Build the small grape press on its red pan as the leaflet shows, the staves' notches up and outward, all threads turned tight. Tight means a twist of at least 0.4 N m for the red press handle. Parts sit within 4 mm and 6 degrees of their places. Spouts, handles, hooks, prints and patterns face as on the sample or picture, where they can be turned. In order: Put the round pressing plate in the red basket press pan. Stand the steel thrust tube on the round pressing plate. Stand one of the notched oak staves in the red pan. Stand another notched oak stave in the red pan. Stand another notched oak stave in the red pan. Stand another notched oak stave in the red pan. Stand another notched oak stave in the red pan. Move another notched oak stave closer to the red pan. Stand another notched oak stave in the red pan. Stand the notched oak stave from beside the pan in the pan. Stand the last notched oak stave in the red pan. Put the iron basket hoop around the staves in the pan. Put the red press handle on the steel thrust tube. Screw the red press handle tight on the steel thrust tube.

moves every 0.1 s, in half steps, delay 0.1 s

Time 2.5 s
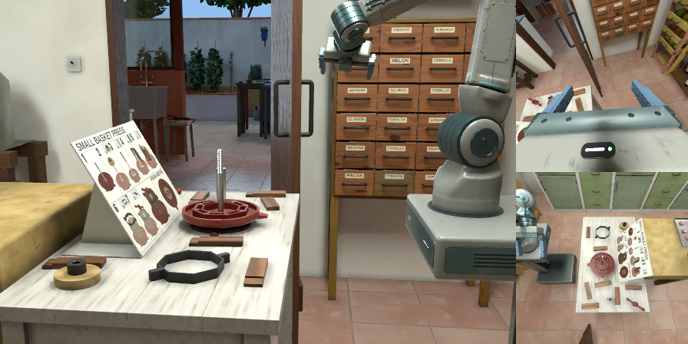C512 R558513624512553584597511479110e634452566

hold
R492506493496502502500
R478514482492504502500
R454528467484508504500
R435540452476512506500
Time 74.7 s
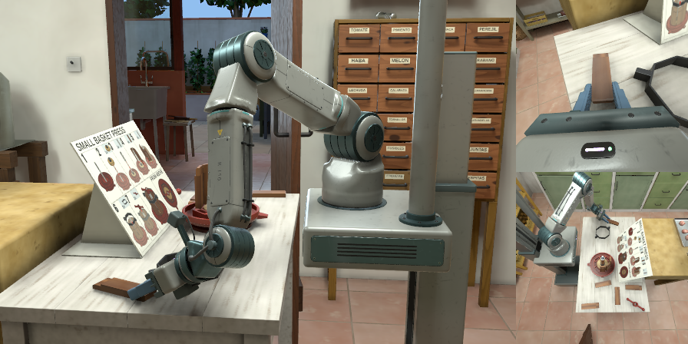C512 R444612500426553541548500588037e494503518

R500500500
hold
hold
hold
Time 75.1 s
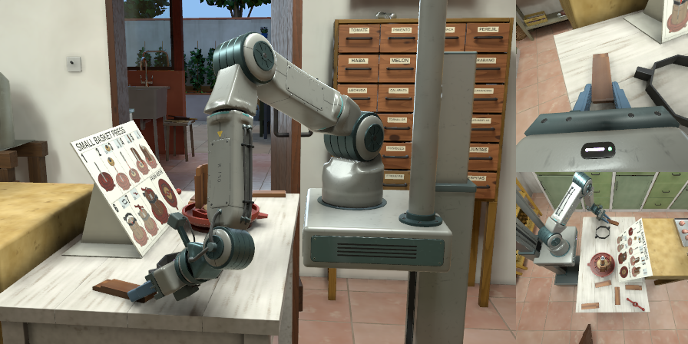C512 R444612500426553541548500588037e494503518

hold
hold
R500500500500500500512
hold
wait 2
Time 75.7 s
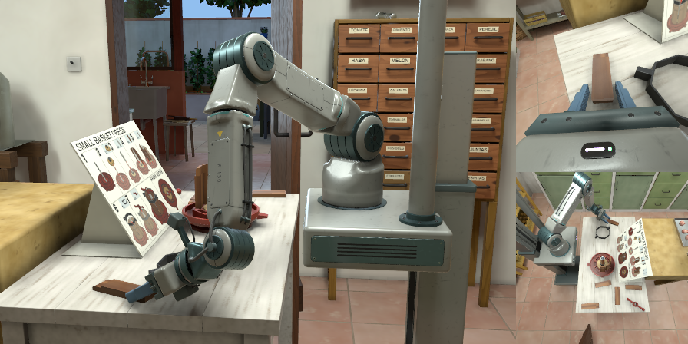C512 R444612500426553541548500588049e494503518

R501482502
R501466502499500498505
R499460503493500488500
R497468504487500475500
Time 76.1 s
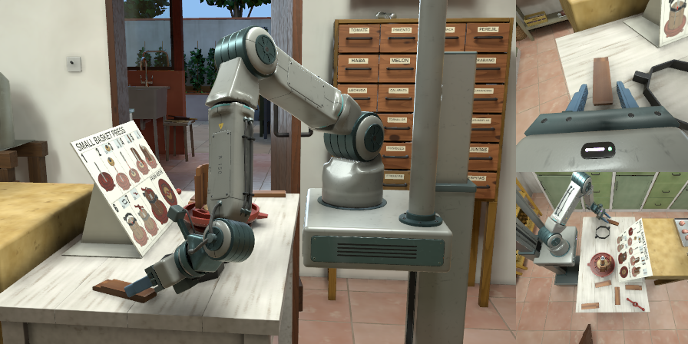C512 R444608500426554540548500588054e495500519

R495476503483500468500
R493480504482500467500
R490486503481500465500
R488488504481500465500
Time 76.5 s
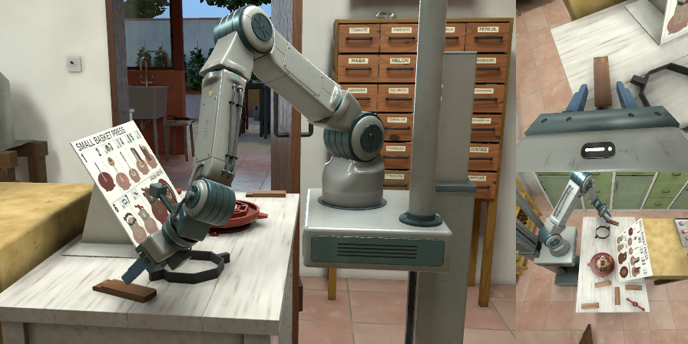C512 R443603500440573533548500588054e493490531

R488490504481500465500
R487492505482500467500e471494568
R487494505484500466500
R487498505483500464500
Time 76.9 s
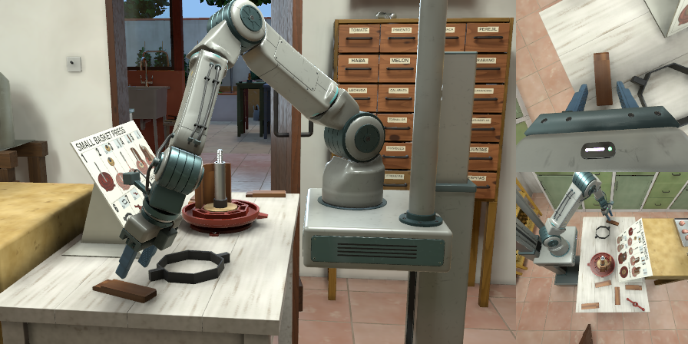C512 R440601501460589521548500588054e489486545

R487498505481500465500
R487498505481500465500
R489500506481498465500
R488500504481498465500
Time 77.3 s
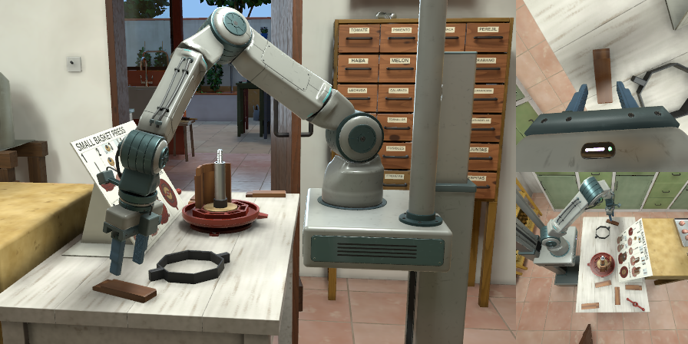C512 R437600501484598509548500588054e482490558

R489502506482500467500
R489502506484500466500
R491502505483500464500
R491500505481500465500
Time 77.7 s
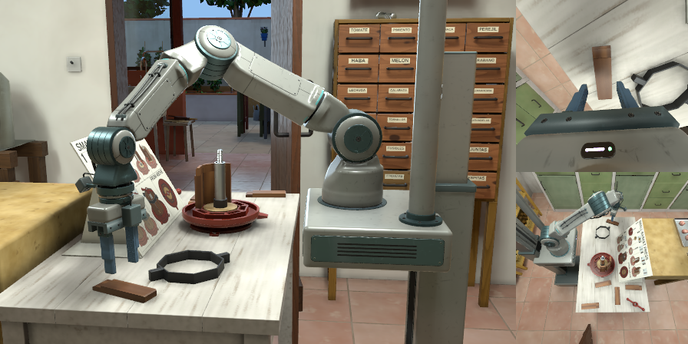C512 R435599502509600496547500588054e474499569

R492500507481500465500
R492500507482500467500e470568530
R493502504484500466500
R493500504483500464500
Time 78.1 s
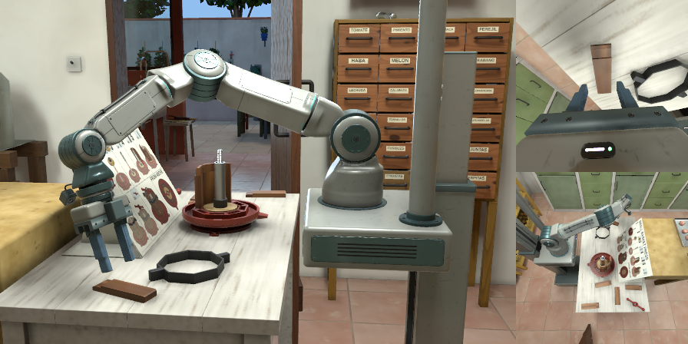C512 R433599503532593482547500588054e468511576

R493498504482500467500
R493498504484500470500
R495498503488500477500
R498500501493500483500
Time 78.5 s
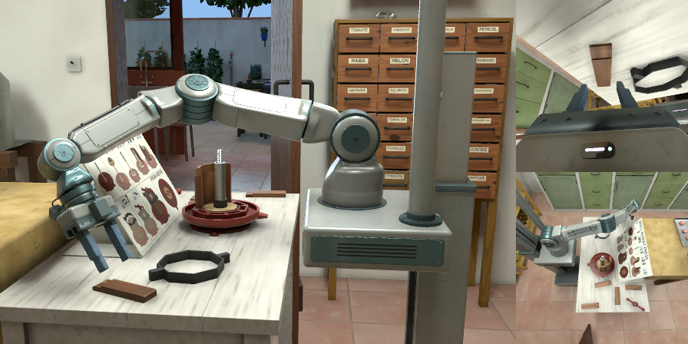C512 R431598504552580472547500588054e463525577

hold
R500500500499500498500
hold
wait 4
R506514499
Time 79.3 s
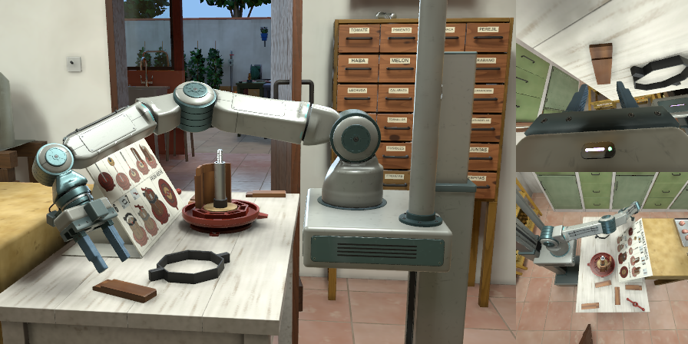C512 R431599504556577470547500588054e463529576

R512528498500502500500
R517540498
R515540499499502498500
R511536499
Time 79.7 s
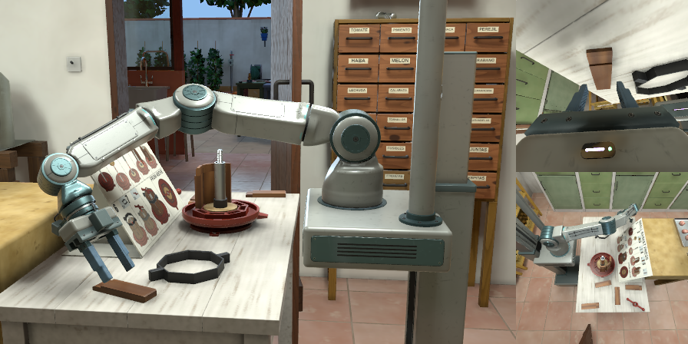C512 R434604504556577469548500588054e462531577

R506528499500502500500
R502516499
hold
hold
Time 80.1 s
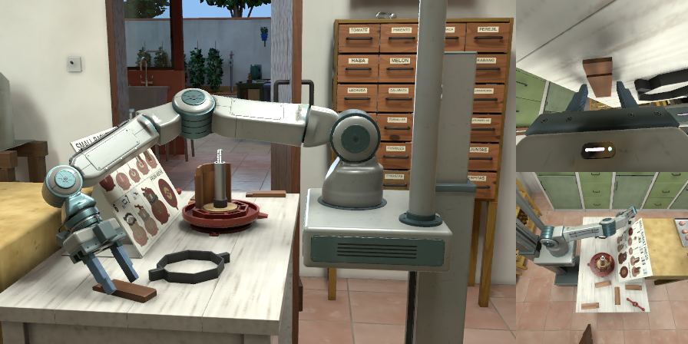C512 R435609503556577469549500587054e462533578

hold
R500498500500500500473
hold
R500500500
hold
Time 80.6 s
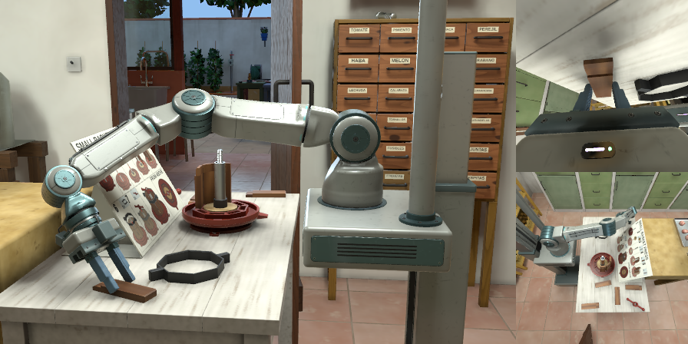C512 R435609503556577469549500587037e462533578

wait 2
R501482502501502502500
R502464504502506504500
R500450509506514511500
R500450513510524515500
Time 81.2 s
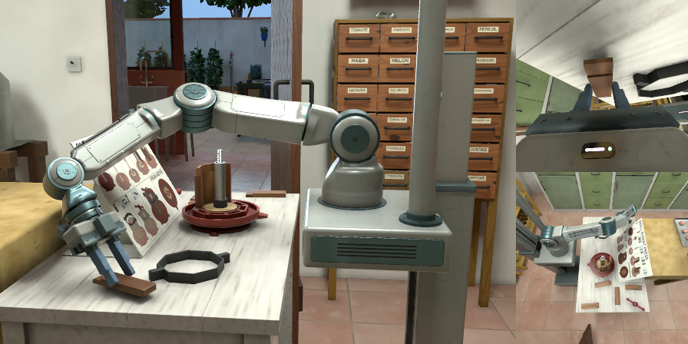C512 R435605504554578468552500586036e462530579

R502446520513530520500
R503446523513532520500e535406540
R504448529515532519500e540408533
R503450535517532518500e545410524
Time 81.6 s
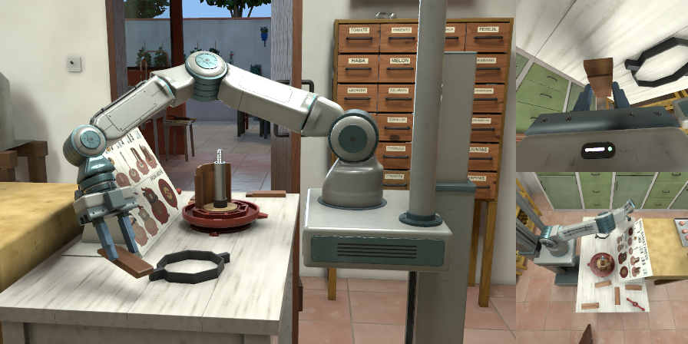C512 R435594508536587467568500573036e468512587

R504452541520532516500
R504456546520532516500
R504460550521532514500
R503462553521530514500
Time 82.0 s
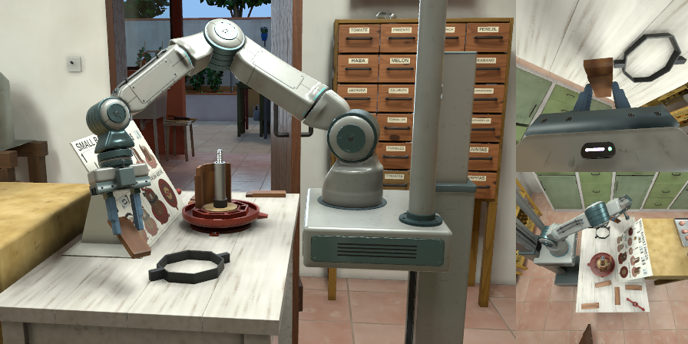C512 R436585516518595474583500555036e478494590

R504466557523530513500
R504470562524532510500
R505474563524532510500
R503476564524532510500
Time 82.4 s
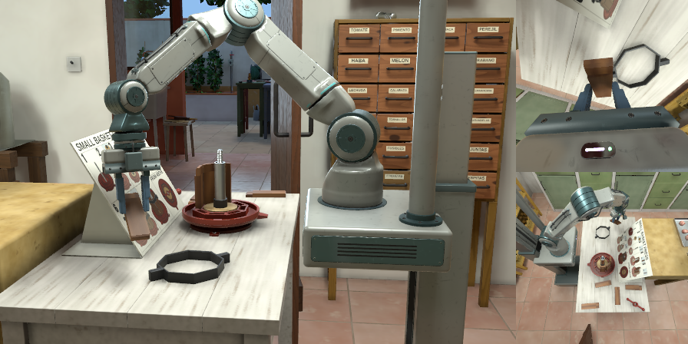C512 R437579528506599487594499535036e489480589

R504480566524532507500
R503482569525532505500
R504486571526532502500
R506488570526532502500
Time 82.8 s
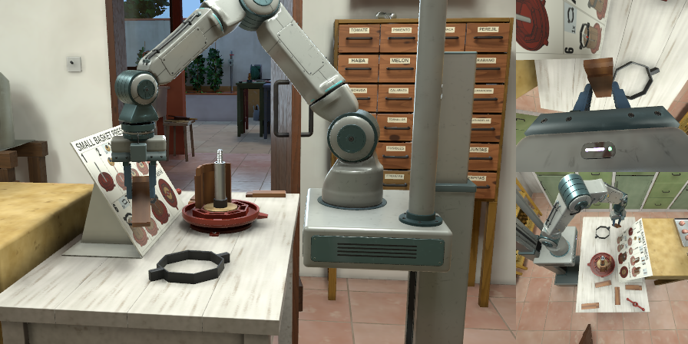C512 R438575542500600504599500513036e498471585

R506492570526532502500
R506494570525532500500
R507496571526532497500
R508498570526532497500
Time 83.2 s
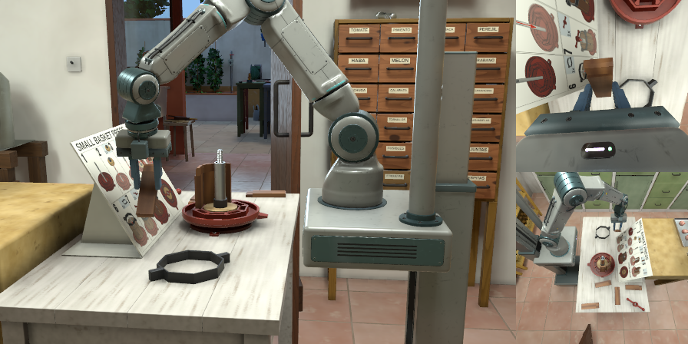C512 R439574557503597522599499490036e501469582

R510500569527532495500
R512502569526532493500
R514504568525530491500
R516506568525530491500
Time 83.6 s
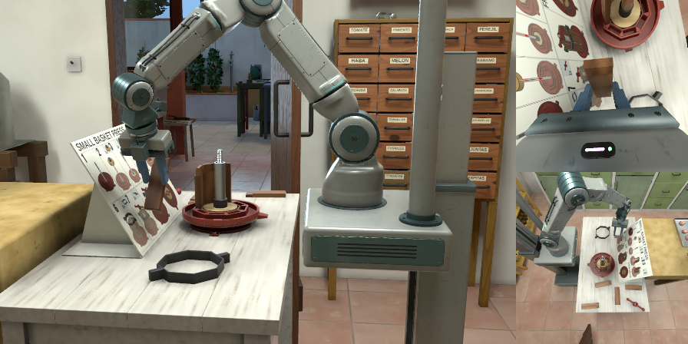C512 R441574571514591538594499467036e499470580

R520508566524532489500
R523510565524532489500e473524510
R527512563523532488500
R531514561522532486500
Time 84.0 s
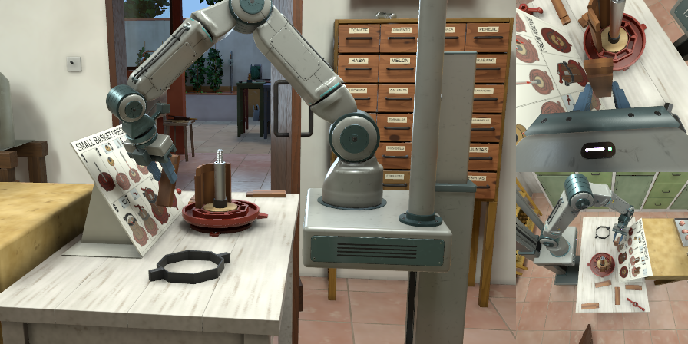C512 R445576585530582548585500447036e495474581

R535516556521532484500
R539518552520532482500
R544518547518530483500
R543518543515526485500
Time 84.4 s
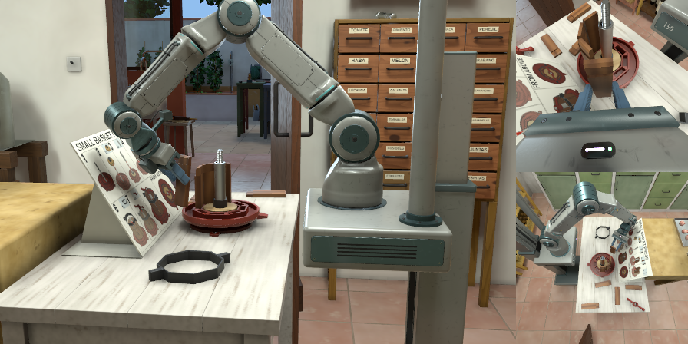C512 R453579596551570550570500429036e489479583

R540518535510518490500
R531518529
R519512515501502497500
R507504505
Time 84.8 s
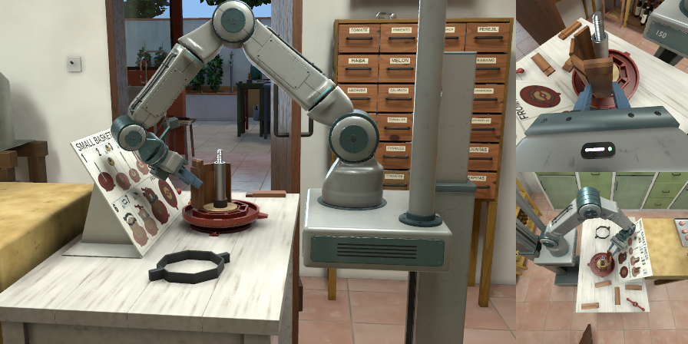C512 R460583603560564548563500422036e486483585

hold
hold
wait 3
R503500501500502500500
R505502502
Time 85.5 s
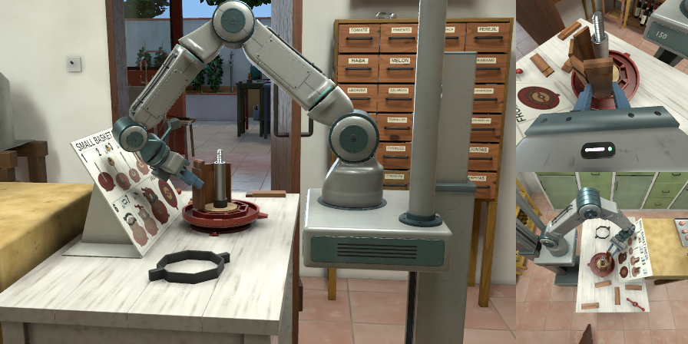C512 R460583603560563548563500422036e486483586

R508506502500504500500
R508506502
R508508502502502499500
R505508502502502499500
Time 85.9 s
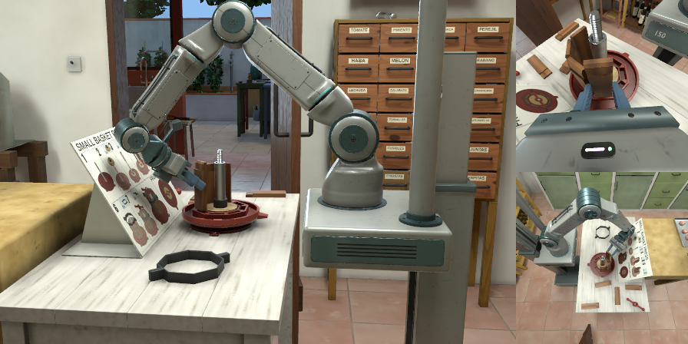C512 R462584603561563547561500421036e486483586

R503510501
R501510502
R501510502
R500510500
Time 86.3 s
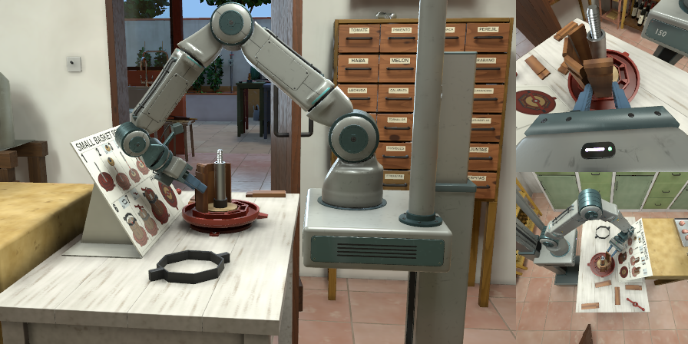C512 R463586604562563547560500420036e485484586

R498512501
R498512501
R500510500500500500500
R500510500
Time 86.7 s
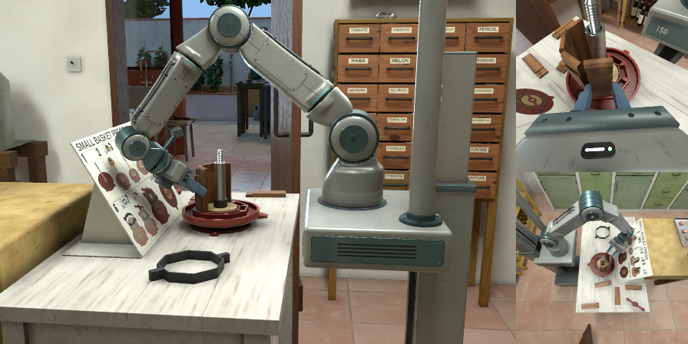C512 R463589603562563547560500420036e484485587

hold
hold
R500500500
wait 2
R500500500500500500510
R500500500500500500504
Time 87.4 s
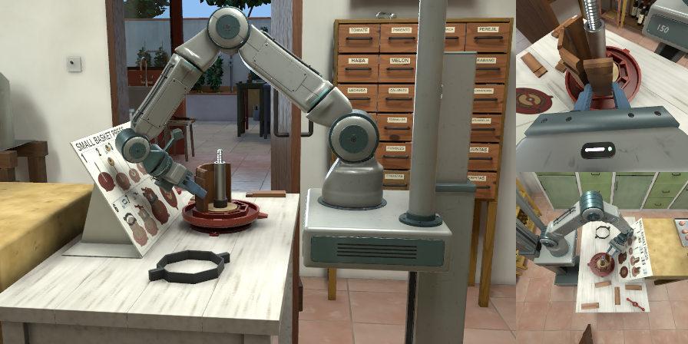C512 R463590603562563547560500420036e483486587

hold
hold
hold
hold
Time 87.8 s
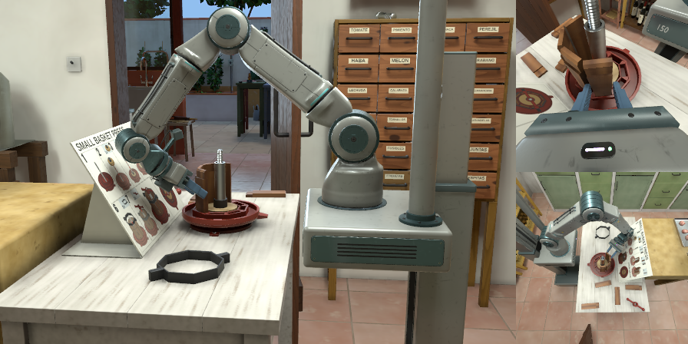C512 R463590603563563547560500420040e483486587

R488488491
R475476484499504503500
R470468482496516509500
R475466491491526514513
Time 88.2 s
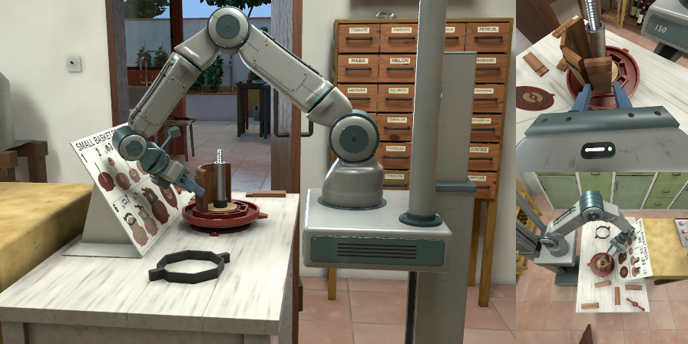C512 R460588602562563546559500420040e483486586

R476466497489532517500
R474466498490534519500
R475468504491536521500
R479468511493536520500
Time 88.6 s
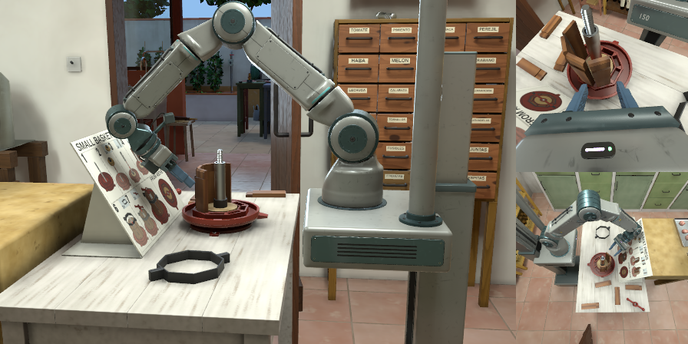C512 R454581600563573528541500409053e487482589

R483468518494536522500
R482470521495534521500
R483474527496534522500
R486478533498536522500
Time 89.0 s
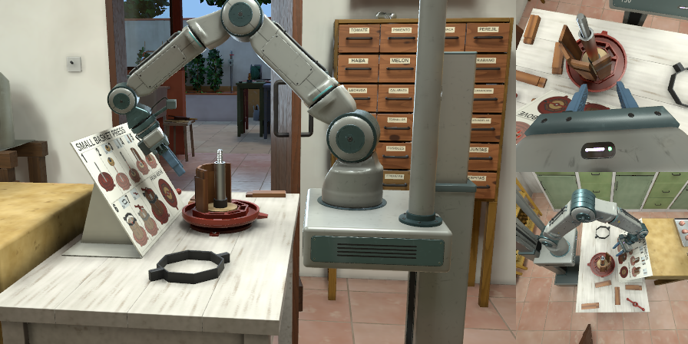C512 R450574603556582510517500401053e492478594

R489480538498536522500
R490482540500536521500
R491488543502534521500
R494494544504534520500
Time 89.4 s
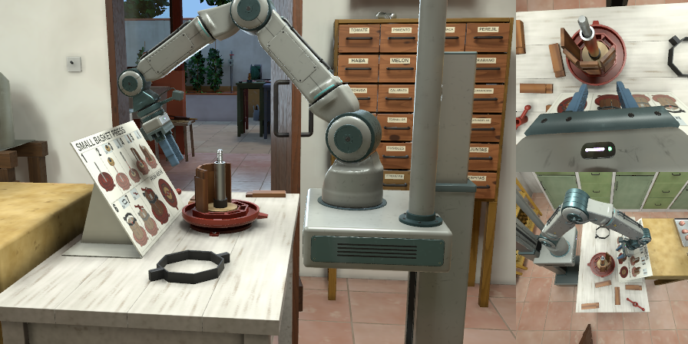C512 R447570611544590496491500400053e498474599

R496498548504536520500
R496502548504536520500
R497506549507534521500
R500508550509534520500
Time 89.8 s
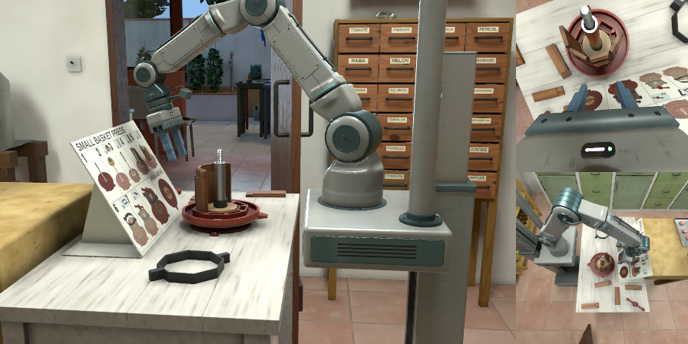C512 R446569620528595490466500406053e504471602

R501512547510536519500
R502516549511536517500
R501518547511536517500
R502520549511536517500
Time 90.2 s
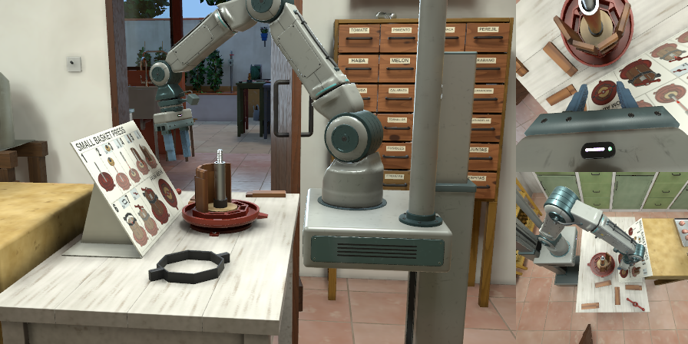C512 R446572630513599491443500418053e508469603

R503524548513536516500
R503526548515534515500
R502526546517534514500
R505526547517536514500
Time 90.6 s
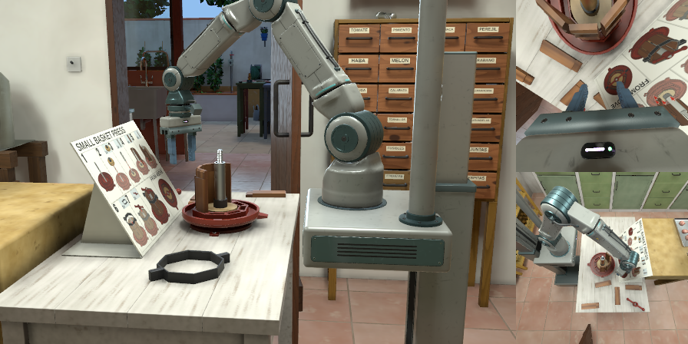C512 R446577640501600499424500435053e510468604

R507528546517536511500
R505530547516536509500
R507532546518536508500
R508530548518536508500
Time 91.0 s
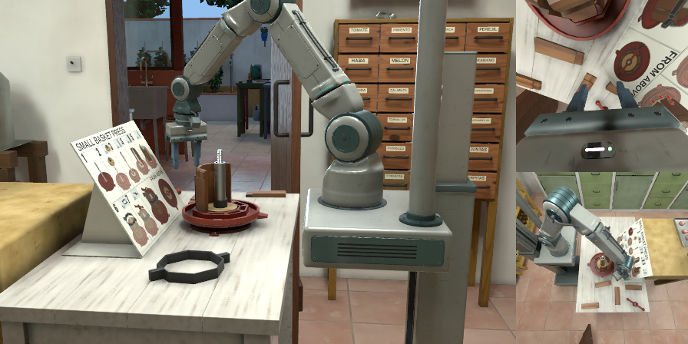C512 R447583650495599511410500457053e508469603

R509530545520536507500
R509532545519536506500
R509532545518536504500
R510530547520536503500
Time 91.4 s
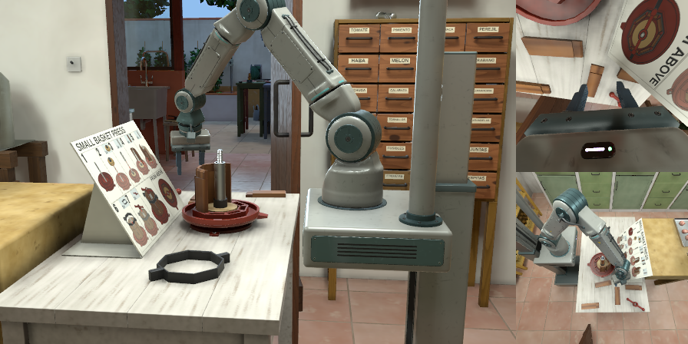C512 R449590660495596526402500482053e501473600

R510530544519534501500e452536483
R510528540516532500500
R508522532513526500500
R505514522509516500500
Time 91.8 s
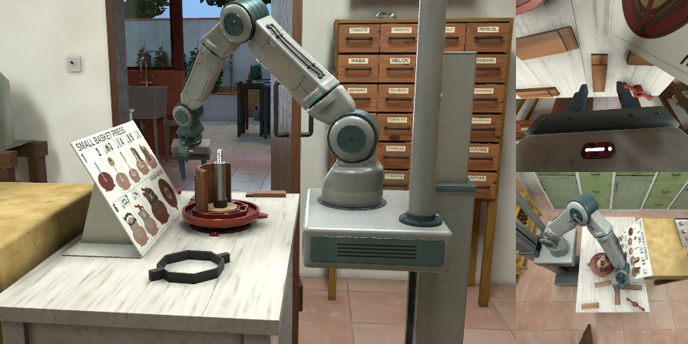C512 R452596669502592538400500507053e491480597

R502506508504508500500
R502500504
hold
hold
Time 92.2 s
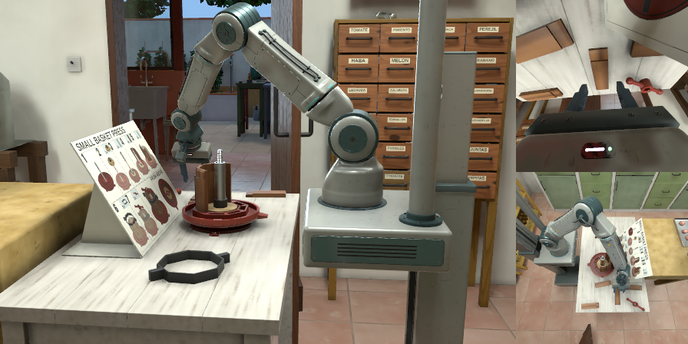C512 R452598672506591542401500515053e488483595

hold
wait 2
R502514504
R503526505
R504540507
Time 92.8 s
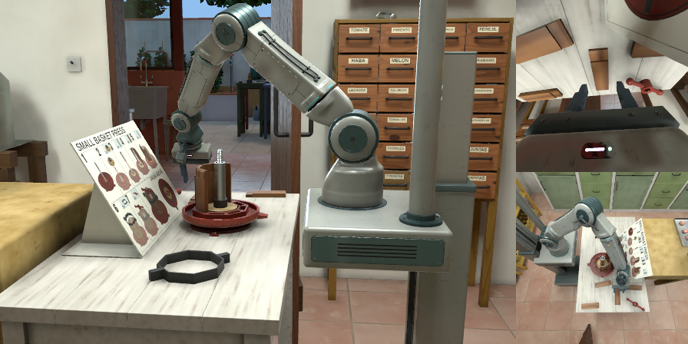C512 R453599672506591542401500514053e487484596

R501544506500502500500
R503544505
R500540504
R502532504
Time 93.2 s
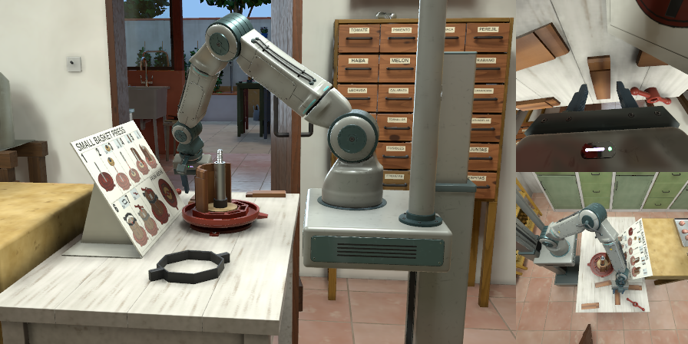C512 R453608674507591542401500515053e483489598

R501524502
R500514500
hold
hold
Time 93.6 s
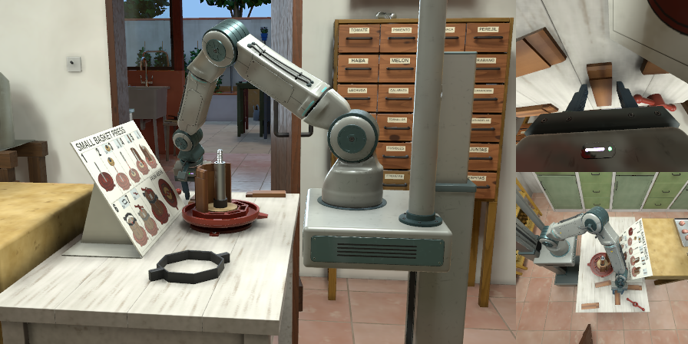C512 R453613674506591542401500515053e481493599

R500498500500500500473
hold
hold
hold
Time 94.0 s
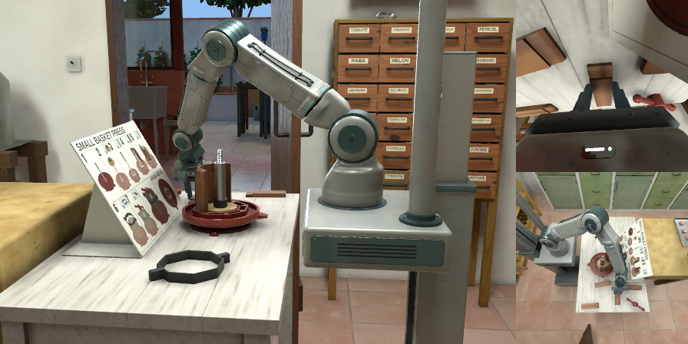C512 R453612674506591541401500515036e481493599

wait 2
R502482499498502501500
R505466497496504500500
R512456493486508503500
R517456489473512505500
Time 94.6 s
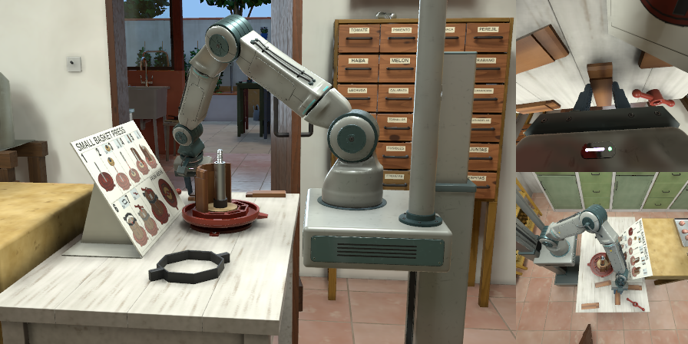C512 R454608673507592539401500517036e483490599

R522454486465514507500
R527452483464516508500
R532454478465516510500
R535458477465516510500
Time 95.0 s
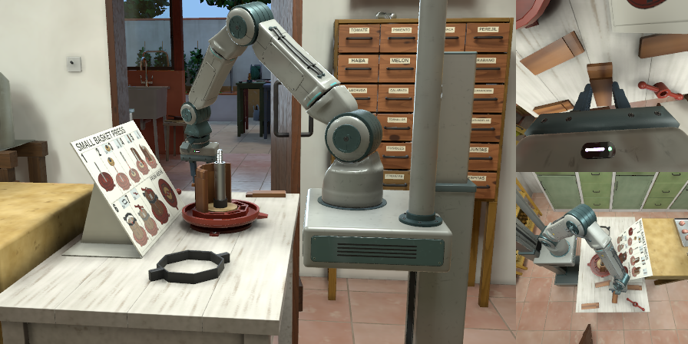C512 R458598670504599517404500527036e496481609

R539462475465516512500
R540464474464516513500
R543466470465516515500
R545468469465516515500
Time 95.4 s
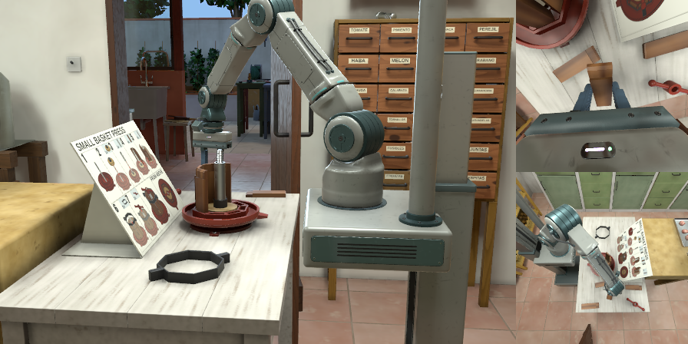C512 R466590665496600492408499538036e509474616

R545470466467516515500
R547472465467518515500
R546474464467518518500
R546476464467516518500
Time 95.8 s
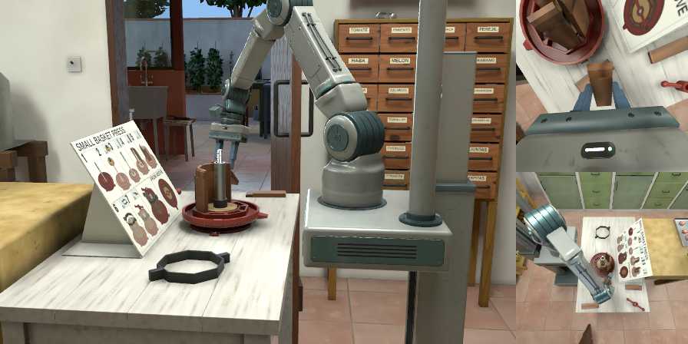C512 R475584658482594471413499550036e520469619

R547478461469516519500
R545478457470516521500
R543480454471518522500
R542484452471518522500e550492512
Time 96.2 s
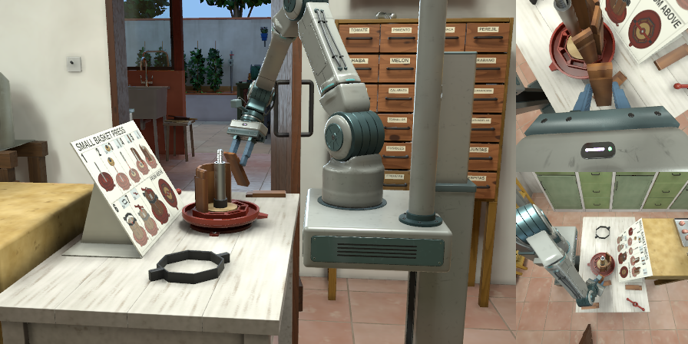C512 R484579650465582455420499560036e531466621

R538488448471516522500
R534492445472516524500
R524498439472518524500
R514502438475518525500
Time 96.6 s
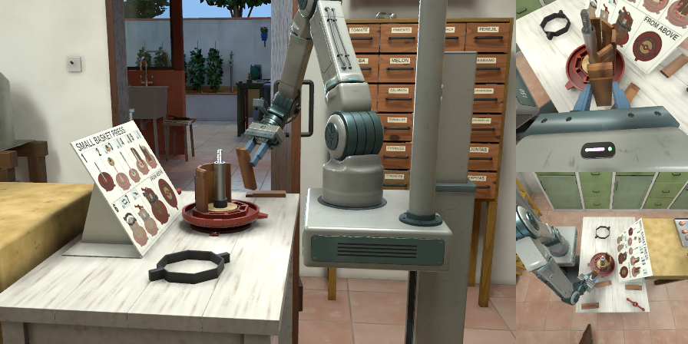C512 R492576639446564446428499570036e540465623

R501508438477516524500
R487512441480514522500
R478516455485510515500
R477516469493504508500
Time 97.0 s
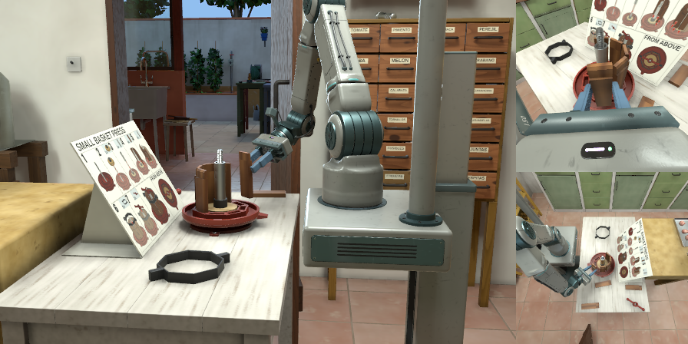C512 R491578627430545444437499578036e544468629

R484512483
hold
hold
hold
hold
